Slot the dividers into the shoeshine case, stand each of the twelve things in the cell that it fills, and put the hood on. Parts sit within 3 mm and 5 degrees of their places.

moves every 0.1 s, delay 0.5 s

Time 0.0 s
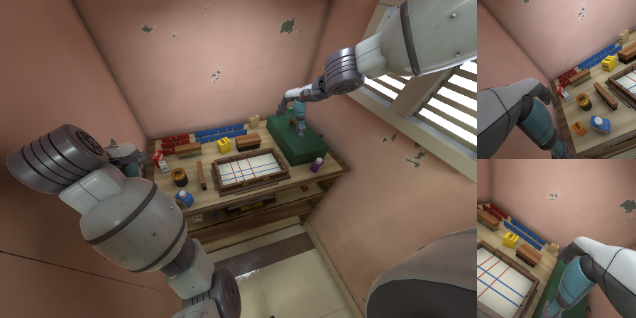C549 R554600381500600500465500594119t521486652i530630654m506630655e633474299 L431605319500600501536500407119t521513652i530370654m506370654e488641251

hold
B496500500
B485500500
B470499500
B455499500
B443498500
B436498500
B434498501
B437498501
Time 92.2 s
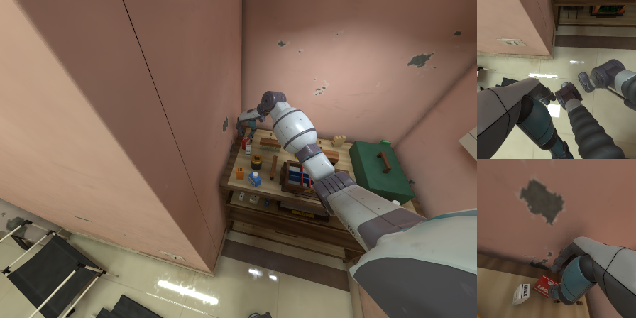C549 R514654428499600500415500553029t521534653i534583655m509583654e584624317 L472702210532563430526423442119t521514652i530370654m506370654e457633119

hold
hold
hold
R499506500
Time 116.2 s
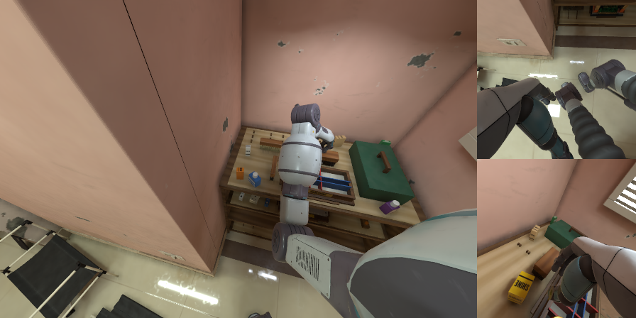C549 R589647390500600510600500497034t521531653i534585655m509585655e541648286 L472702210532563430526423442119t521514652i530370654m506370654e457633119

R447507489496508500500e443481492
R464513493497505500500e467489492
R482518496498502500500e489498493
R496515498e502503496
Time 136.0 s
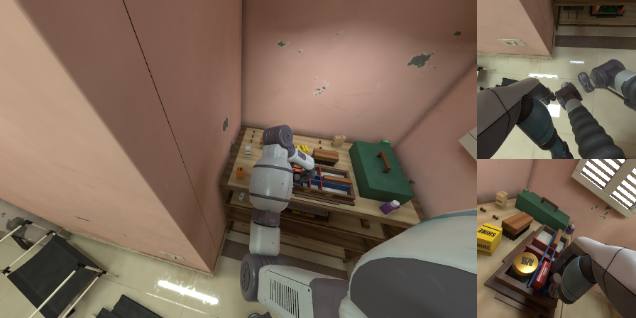C549 R569656360503600500596497474022t521537653i534580654m509579654e521651265 L472702210532563430526423442119t521514652i530370654m506370654e457633119

R554504481500496500500e547517488
R554504482500495501500e549515486
R553503482500495501500e551513485
R553504482500495500500e551511484
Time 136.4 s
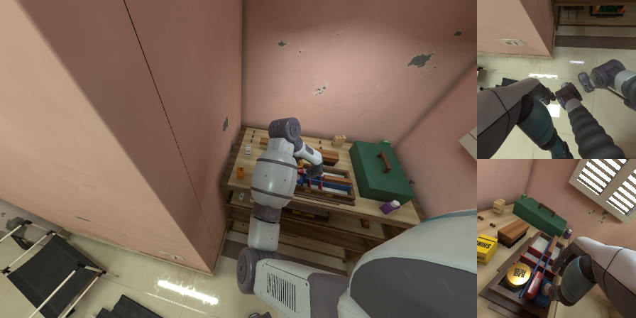C549 R575647358502600501597498475032t521532653i534584654m509585654e519650268 L472702210532563430526423442119t521514652i530370654m506370654e458633119

R553504482500495500500e541508484
R553503483500495500500e526504488
R553504482500495500500
R553504482500495500500
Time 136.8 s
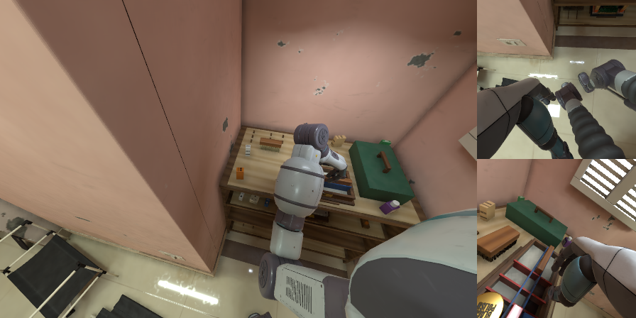C549 R598648350501600501598499482033t521531653i534585654m509585654e540656263 L472702210532564430526423442119t521514652i530370654m506370654e457633119

R554504482500496500500
R553504482500496500500
R553504481500495500500e532501485
R553504482500495499500e541500479
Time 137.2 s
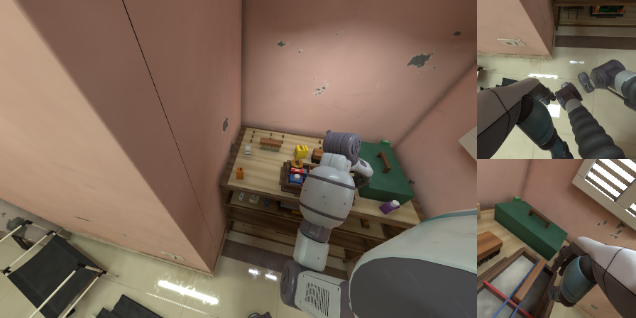C549 R619650343500600500599500489033t521531653i534585654m509585654e554659258 L472702210532563430526423442119t521514652i530370654m506370654e457633119

R552504482500495499500e542499479
R550504483500496500500e535498483
R540502486501497500500e524497489
R529501491501497500500
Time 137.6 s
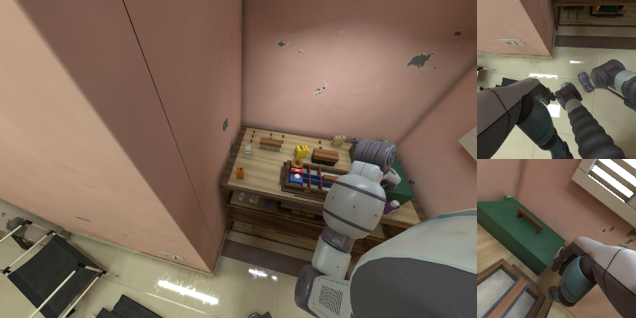C549 R638651337499600500600500495033t521531653i534585654m509585654e562659255 L472702210532563430526423442119t521514652i530370654m506370654e457633119

R515501495
hold
hold
hold
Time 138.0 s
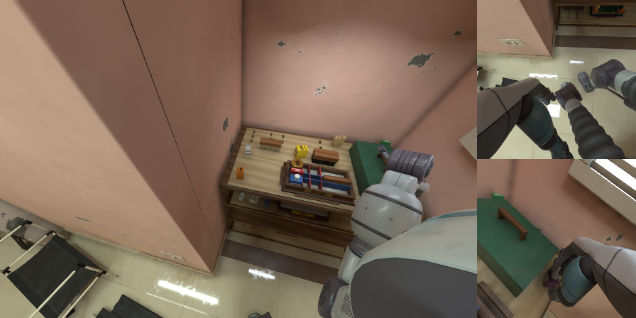C549 R658653330499600499600501501033t521531653i534585654m509585654e578659248 L472702210532564430526423442119t521514652i530370654m506370654e457633119

R500509500500501499500
R501516500t500501500i500499500m500499500
R500520500t500504500i500496500m500495500
R500517501
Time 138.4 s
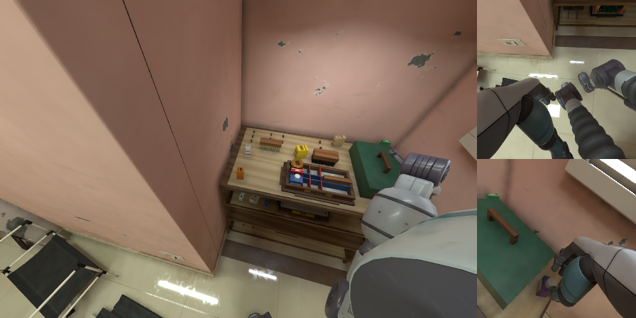C549 R664653328499600500600501503033t521531653i534585654m509585654e583658246 L472702210532563430526423442119t521514652i530370654m506370654e457633119

R500511500t500504500i500496500m500495500
Rt500503500i500496500m500495500
Ri500496500
Rt500503500i500495500m500496500
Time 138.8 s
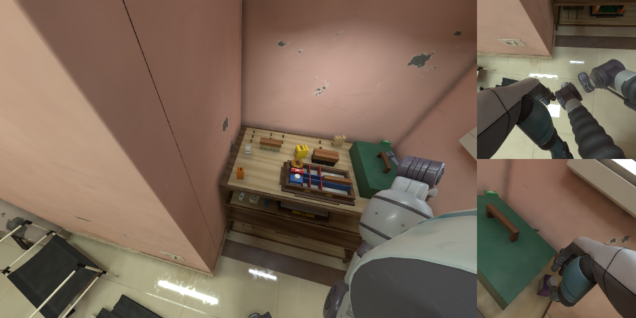C549 R664657328500600500600500502033t521531653i534584654m509585654e581658245 L472702210532563430526423442119t521514652i530370654m506370654e457633119

Rt500503500i500495500m500495500
Rt500503500i500495500m500495500
Rt500498500i500495500m500501500
Rt500505499i499498499m500498499
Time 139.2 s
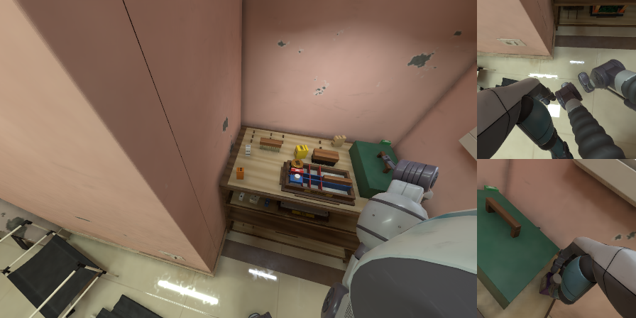C549 R664661328500600500600500502022t522536653i534579654m509578654e579659243 L472702210532563430526423442119t521514652i530370654m506370654e457633119

Rt501512497i499497498m500495497
Rt501513497
Rt501511497i499496499
Ri499495498m499494498
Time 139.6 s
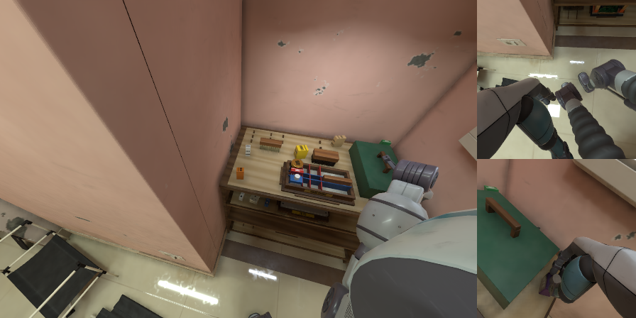C549 R664661328500600500600500502017t522537653i534574655m509575655e579659243 L472702210532563430526423442119t521514652i530370654m506370654e457633119

hold
hold
R499490500
R497480502500501500500
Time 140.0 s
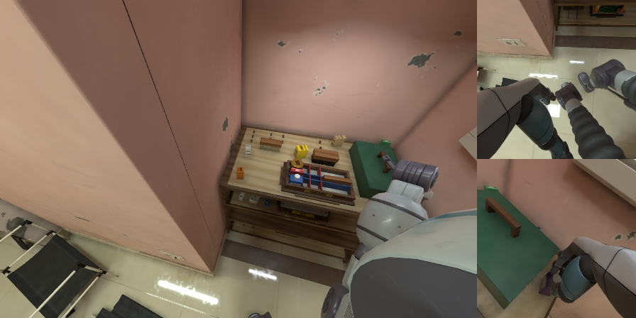C549 R664661328500600500600500502015t522539653i534574654m509575654e579659243 L472702210532563430526423442119t521514652i530370654m506370654e457633119

R484473507500503500500t500511497
R468474512500506500500t500510497i499495499
R455479516500508500500t500512497i499494499e483500522
R449483518500510500500t501513496i499493498m500493497
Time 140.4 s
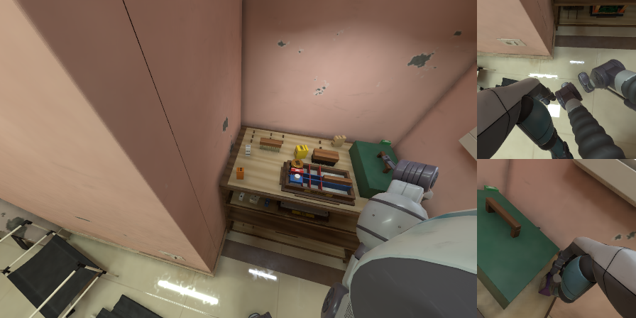C549 R664661328500600500600500502014t522539653i534574654m509574654e579659243 L472702210532563430526423442119t521514652i530370654m506370654e457633119

R447487519499510500500t501515496i499492498m500492497
R446488520499510500500
R446488520499510501500e461496531
R446487520499510501500e445492537
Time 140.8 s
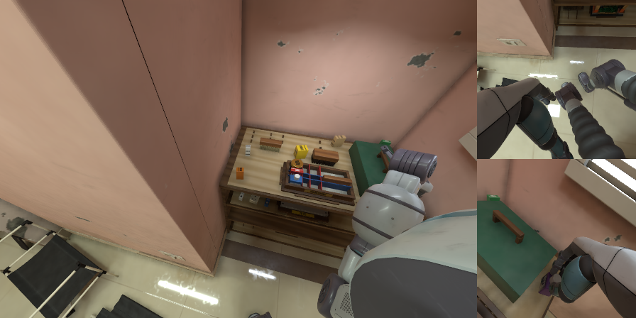C549 R656651331500600501600500497014t522539653i534574654m509574654e578659249 L472702210532564430526423442119t521514652i530370654m506370654e457633119

R446487520499510501500e433488540
R445488520499510500500e431485536
R445488520499510500500e434482532
R446488519499510500500e438478527
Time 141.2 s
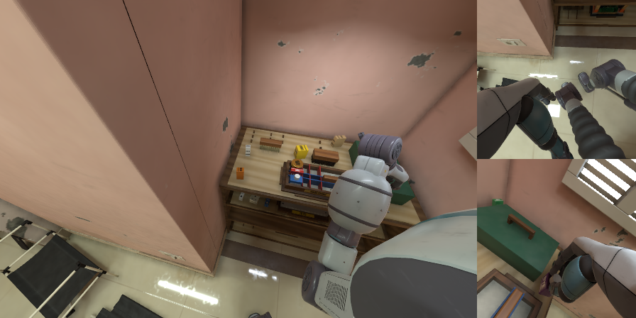C549 R633645339501600500598499482014t522540653i534573655m509574654e564658261 L472702210532563430526423442119t521514652i530370654m506370654e457633119

R448489519500510500500e441476523
R452492518500509500500e448477518
R466503512499506500500e467487507
R481512507499503500500e487497497
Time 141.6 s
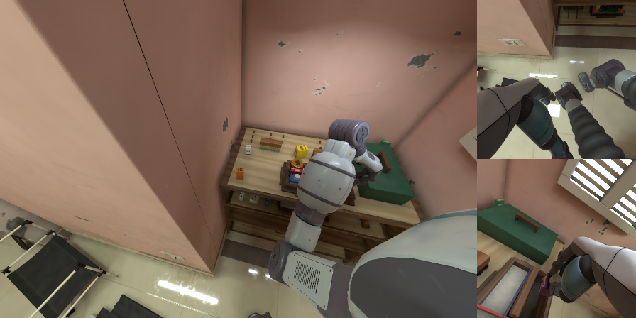C549 R612640347501600500595499468014t522539653i534573655m509574655e538652275 L472702209532563430526423442119t521514652i530370654m506370654e457633119

R495513501e499502493
Re501501497
hold
hold
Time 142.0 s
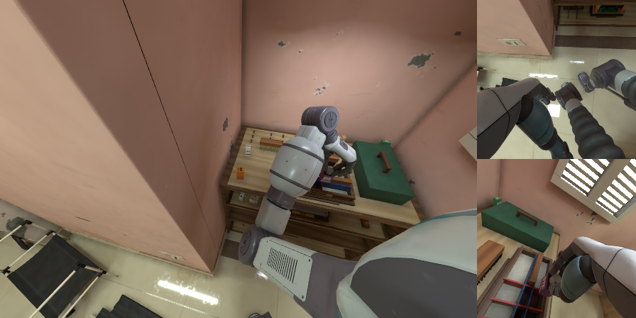C549 R593636354501600500590499457014t522539653i534573655m509574655e519644282 L472702209532563430526423442119t521514652i530370654m506370654e458633119

hold
R500508501e505504495
R501516501e509508489
R501520500e510509487
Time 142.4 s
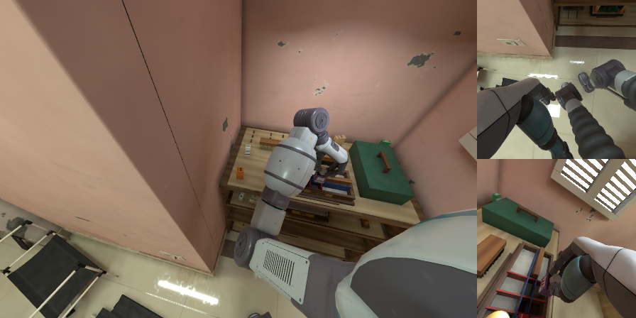C549 R592640354501600499590499456014t522539653i534573655m509574655e518645280 L472702210532564430526423442119t521514652i530370654m506370654e457633119

R501517500500499500500e508508489
R500514500t500510497i499496498m499494497e507506491
R500512500e506505492
R500510500e505504493
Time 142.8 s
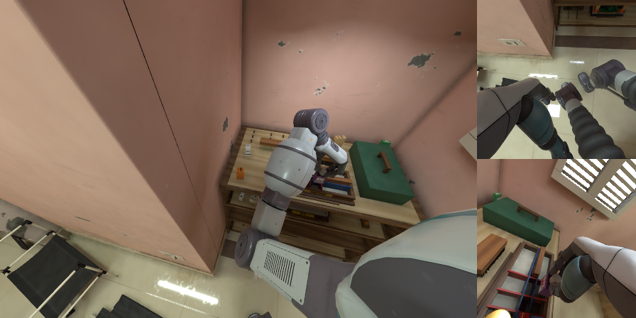C549 R592642354501600499590499456014t522539653i534573655m509574655e519645280 L472702210532563430526423442119t521514652i530370654m506370654e457633119

R500510500t500512497i499495499e505504494
R500507500t501514496i499494498m500493497
Rt501515496i498493498
hold
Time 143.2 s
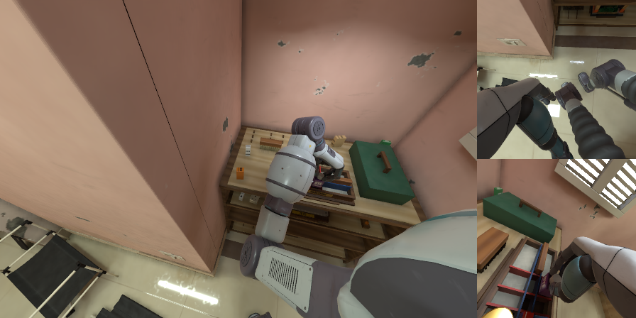C549 R592649354501600499590499457014t522539653i534574654m509574654e522648275 L472702210532563430526423442119t521514652i530370654m506370654e457633119

hold
R499506500e504502496
R500513500e507505492
R500515500e508506491
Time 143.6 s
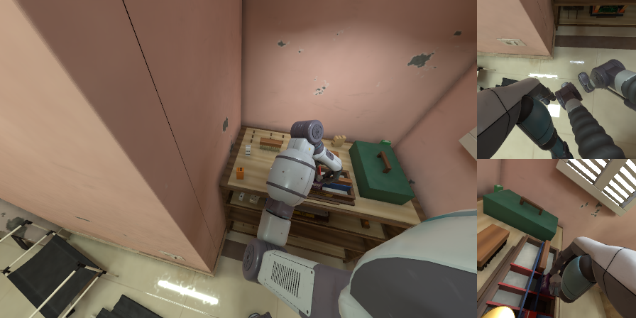C549 R592652354501600499590499457014t522539653i534573654m509574654e524650273 L472702210532563430526423442119t521514652i530370654m506370654e457633119

R500511500t500511497i499494498m500494498e506504494
R500505500t500504499i500498499m500498499
R500502500t500499500i500501500m500501500
hold
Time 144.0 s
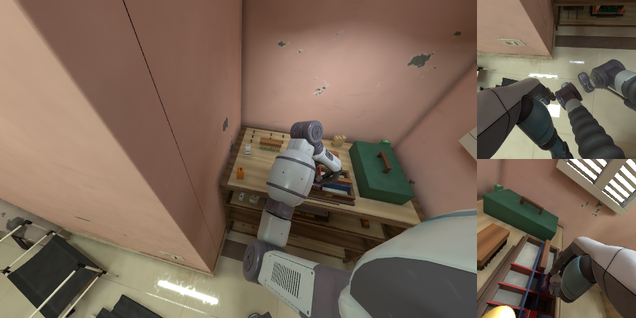C549 R592654354501600499590499457014t522540653i533574654m509574654e525651272 L472702210532563430526423442119t521514652i530370654m506370654e457633119

R500500500t500499500i500501500m500501500
Rt500499500i500501500
Rt500498500i500503500m500503500
Rt500497500
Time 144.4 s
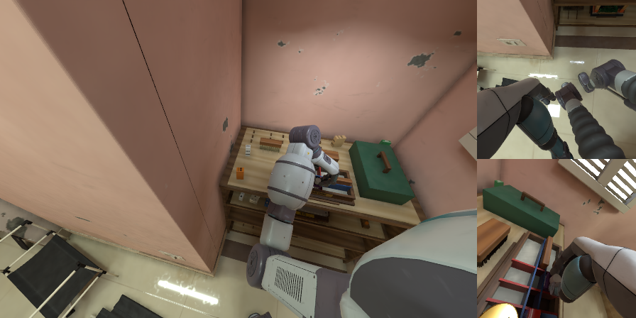C549 R592657354501600499590499457015t522539653i534574654m509575654e527652270 L472702210532564430526423442119t521514652i530370654m506370654e457633119

Rt500498500
Rt500499500i500502500m500502500
Rt500501500
hold
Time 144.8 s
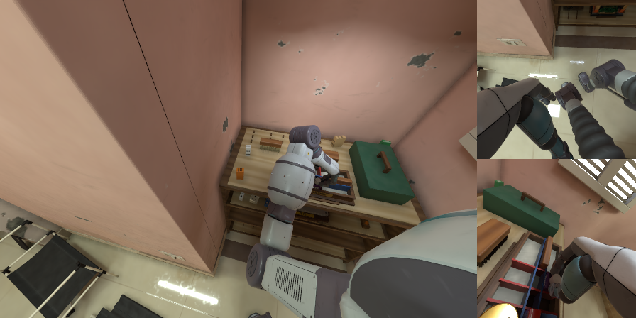C549 R592657354501600499590499457019t522537653i534576654m509577655e527652270 L472702210532563430526423442119t521514652i530370654m506370654e457633119

Ri500501500
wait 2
R500490500e495497506
R501479501t500498500i500502500m500502500e491493513
R507465504501500499500t500494500i500505500m500506500e492489522
R516461508502500498500t500491500i500509500m500509500e501489528
R531470517504499498500t500489500i500511500m500511500e524496527
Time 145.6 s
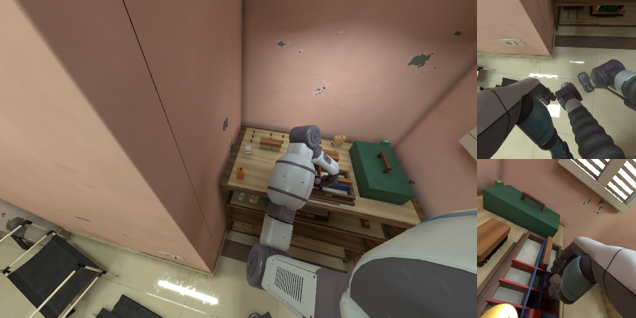C549 R592657354501600499590499457024t521536653i534580654m509580655e527652270 L472702210532563430526423442119t521514652i530370654m506370654e457633119

R544485524506498497500t500489500i500511500m500511500e549504520
R553497528507498497500e557506514
R555500529508498497500t500496500e547502513
R553501529508498497500m500501500e535498514
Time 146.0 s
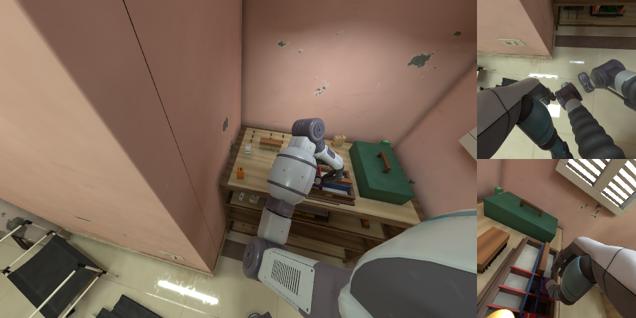C549 R594648355502600500590499457030t521532653i534583654m509583655e524649274 L472702210532564430526423442119t521514652i530370654m506370654e457633119

R552502529508498497500e530496514
R552502529508498497500e529495514
R554502529509498497500e533495512
R554502529509498496500e539496508
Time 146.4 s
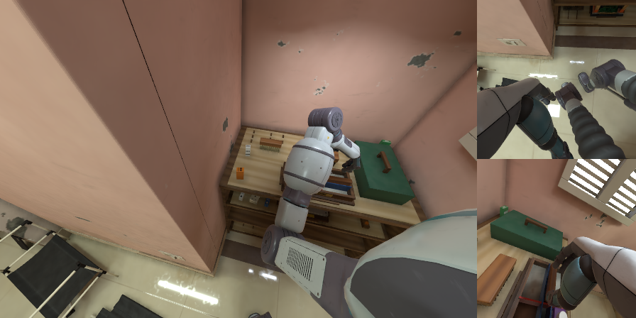C549 R613642367505599509591499459055t521521653i534596654m509596655e543649285 L471702210532564430526423442119t521514652i530370654m506370654e457633119

R554502529509498496500e538495508
R554502528509498497500e534493509
R553502529509497497500
R553503529509498497500
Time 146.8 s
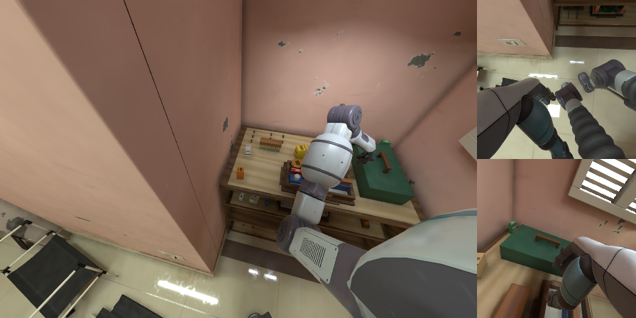C549 R635642379508598519592499461055t521520653i534596654m509596655e556647291 L472702210532563430526423442119t521514652i530370654m506370654e457633119

R553503529508498497500
R554503528508498497500
R553502529509498496500
R553503528509498497500e533485509
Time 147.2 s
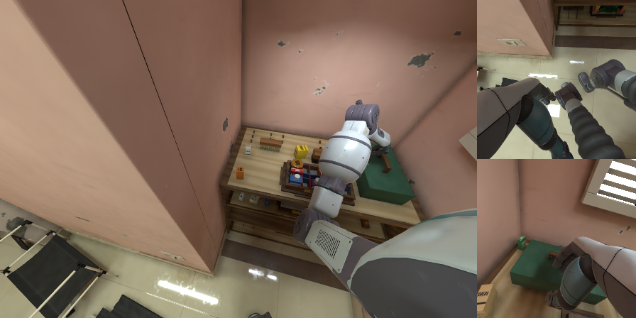C549 R653643389511595528593500464055t521520653i534596654m509596655e567645295 L472702210532564430526423442119t521514652i530370654m506370654e457633119

R553502529509498497500e535482510
R554502529509498497500
R553504528509498497500
R547509525508498497500
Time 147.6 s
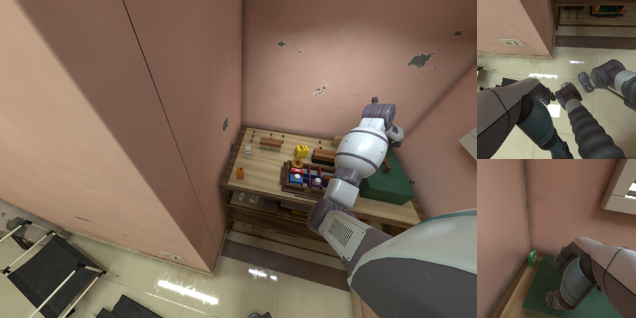C549 R677643402514591539594500467055t521520653i534596654m509596655e582637302 L472702210532564430526423442119t521514652i530370654m506370654e457633119

R539515521507498498500
R523522513
R510525505503500499500
R500519500
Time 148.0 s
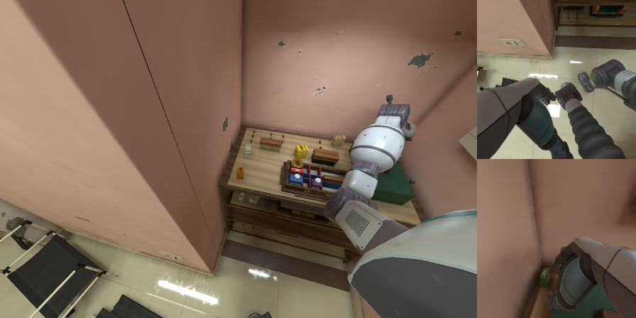C549 R696644413515586548595500469055t521520653i534596654m509596655e593631306 L472702210532564430526423442119t521514652i530370654m506370654e457633119

R499508499
hold
hold
hold
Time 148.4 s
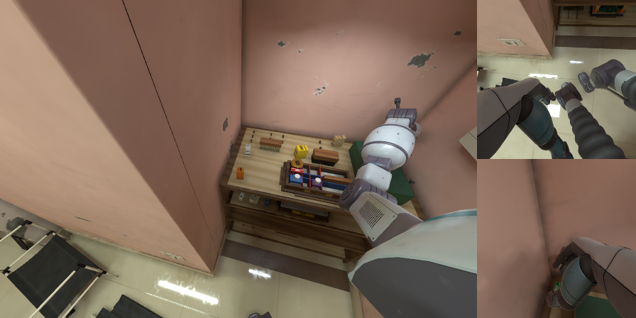C549 R709651420516582554596501471055t521520653i534596654m509596655e603623309 L472702210532563430526423442119t521514652i530370654m506370654e457633119

hold
R500508501
R500515501
R500520500499500500500
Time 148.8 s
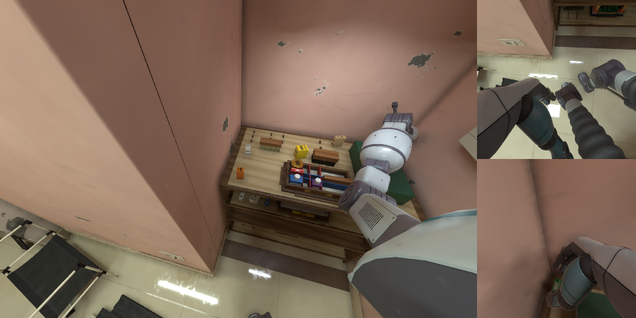C549 R709653420517582555596500471055t521520653i534596654m509596655e603624308 L472702210532563430526423442119t521514652i530370654m506370654e457633119

R500518500t500502500i500498500m500498500
R500517500t500505500i500495500m500495500
R500515500t500505500m500495500
R500510500t500504500i500495500m500495500
Rt500504500i500496500m500496500
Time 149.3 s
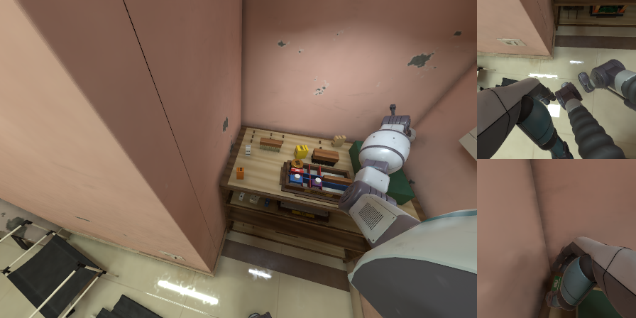C549 R709658420517582555596500471055t521520653i534596654m509596655e603624308 L472702210532563430526423442119t521514652i530370654m506370654e457633119

hold
Ri500499500
Rt500499500i500499500m500499500
Ri500496500m500495500
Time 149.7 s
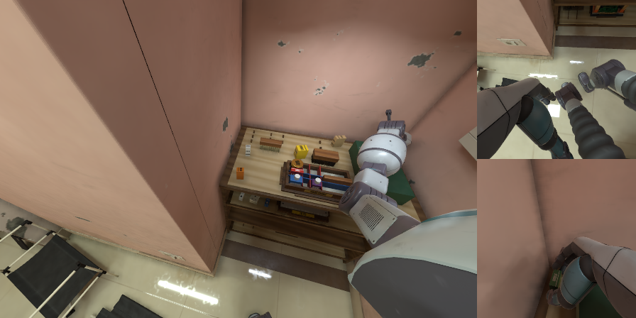C549 R709664420517582554596500471046t521524653i534591654m509591655e603625307 L472702210532563430526423442119t521514652i530370654m506370654e457633119

Ri500495500
Ri500495500m500495500
Rt500503500i499500500m500499500
Rt501508499i500499500m500498499
Rt501512498i500498499m500497498
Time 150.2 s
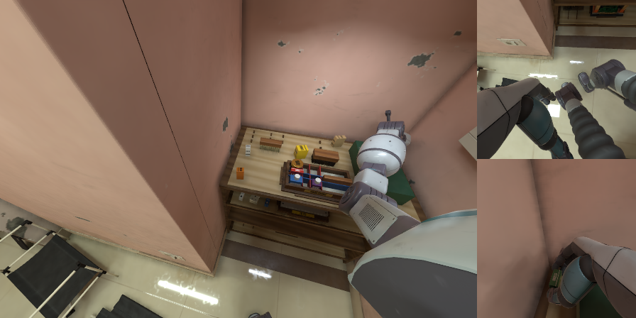C549 R709664420517582554596500471041t521526653i534588655m509588655e603625307 L472702210532563430526423442119t521514652i530370654m506370654e457633119

Rt501512498i500496499m500495498
Ri499494499m500494498
Ri499494499
hold
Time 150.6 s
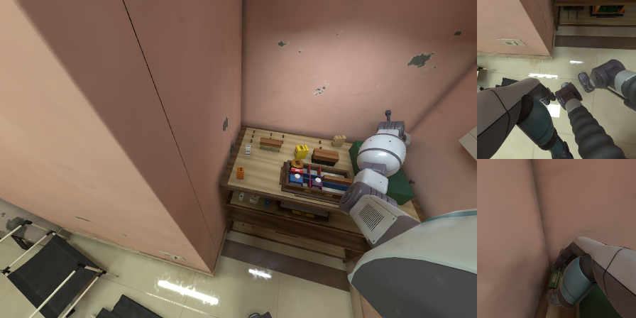C549 R709664420517582554596500471039t521526653i533585655m509585655e603625307 L472702210532563430526423442119t521514652i530370654m506370654e457633119

Rt500511498
hold
R500494500
R500484499
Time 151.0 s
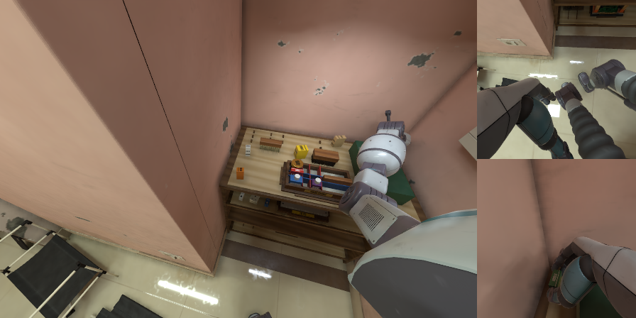C549 R709664420517582554596500471037t522527653i533585655m509585654e603625307 L472702210532563430526423442119t521514652i530370654m506370654e457633119

R500470500
R500456500
R500446500
R499442498
R494447490
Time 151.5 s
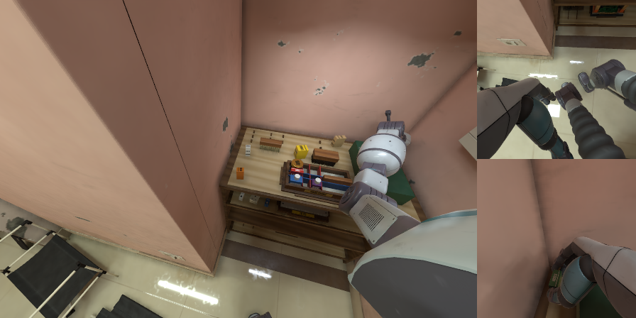C549 R709663420517582554596500471037t521527653i533585655m509585654e603625308 L472702209532563430526423442119t521514652i530370654m506370654e457633119

R486457477500499500500e493511491
R478473463e486525479
R473487454e480533472
R469498451e476535469
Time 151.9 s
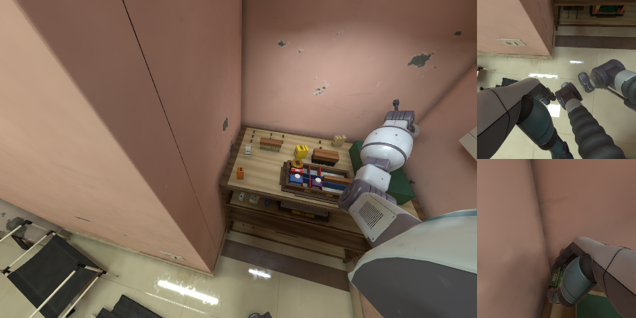C549 R709648420517582555596500471037t521527653i533585655m509585654e603623309 L472702210532563430526423442119t521514652i530370654m506370654e457633119

R469502450500499501500
R469502450
R469503449
R469503449
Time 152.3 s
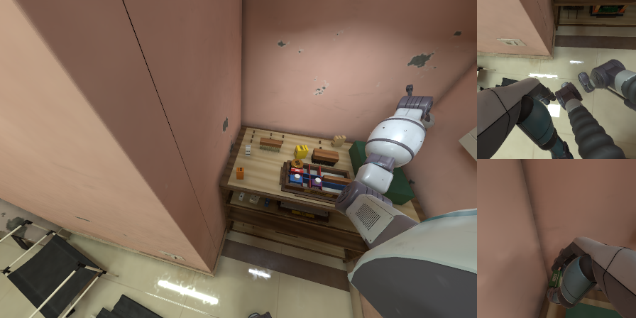C549 R705630412517582555596500471037t521527653i533585655m509585654e600627307 L472702210532563430526423442119t521514652i530370654m506370654e457633119

R469505450499499500500e476525463
R468507451e476523461
R467509451e474521460
R466510452e470519460
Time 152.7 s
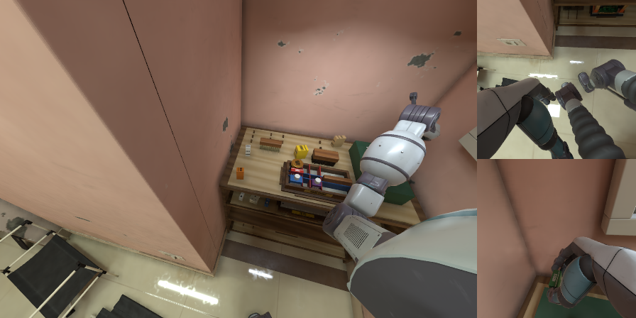C549 R693629393516582556596500472037t521527653i533585655m509585654e590640294 L472702210532563430526423442119t521514652i530370654m506370654e457633119

R465512453499499501500
R465515454
R464517455
R464520456499499500500e466511448
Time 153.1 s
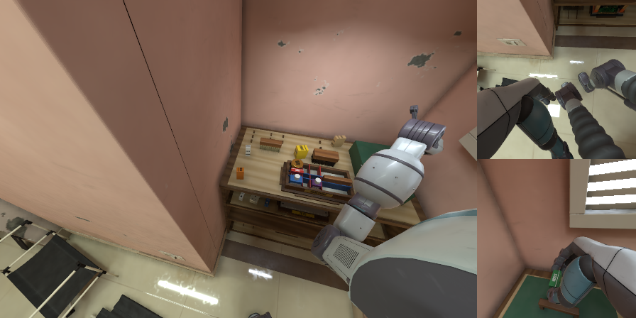C549 R680630373516582556596500473037t521527653i533585655m509585654e579650279 L472702209532563430526423442119t521514652i530370654m506370654e457633119

R464521458e483510430
R467523461e502506418
R473526467500499501500e512501418
R482529478e516497432
